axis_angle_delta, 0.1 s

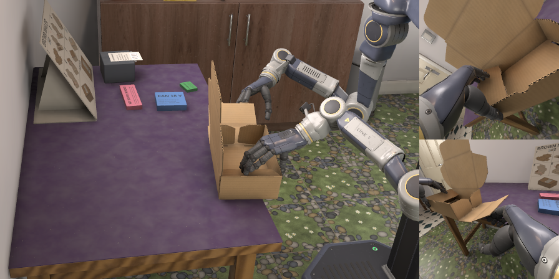R 441 -240 46, 7 72 -69, 97 11 22, 60, tips 15 9 124, 21 84 125, 4 84 126, -13 85 121, -28 87 109. L 526 98 67, 30 6 -95, -95 2 -30, 95, tips 15 8 124, 21 -101 126, 3 -102 125, -14 -102 122, -28 -100 105. Base. Camera 968 1250 876, -21 -83 -51, -98 21 7

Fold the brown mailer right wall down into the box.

right position: 0.6 0.6 1.3; rotation: -0.20 -0.71 0.68 9.2; gripper: 6.0; thumb: 0.0 0.0 0.0; index: 0.0 -0.1 0.0; middle: 0.0 0.0 0.0; ring: 0.0 -0.1 0.0
left position: -0.1 0.1 -1.0; rotation: -0.22 0.98 0.04 2.6; gripper: 9.3; thumb: 0.0 0.0 0.0; index: 0.0 0.0 0.0; middle: 0.0 0.2 0.1; ring: 0.2 1.1 0.1; little: 0.0 -0.1 -0.1
base: 0.0 0.0 0.0
